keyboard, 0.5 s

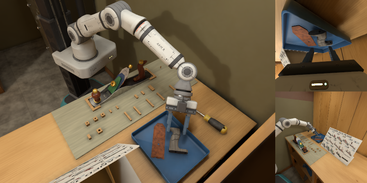R 155 622 348, -15 71 -69, 98 0 -21, 50. Camera 1510, 1 75 66, 100 -1 0

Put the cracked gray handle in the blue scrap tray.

> a43 r55 w50 z59
